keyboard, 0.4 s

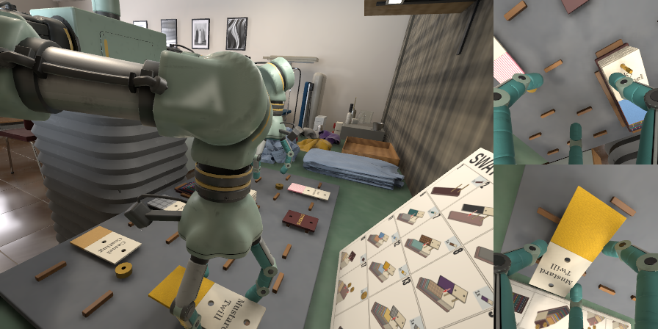R -17 260 224, 0 100 0, 44 0 90, 75, tips 0 -48 147, 39 22 146, -38 23 146. L 68 222 603, -1 100 0, -43 0 -90, 92, tips 0 54 147, 46 -27 147, -47 -27 147. Base. Camera 330, 3 34 94, 100 -8 0

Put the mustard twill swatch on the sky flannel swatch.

R> d2 r14 w91 x15 L> d81 f30 w33
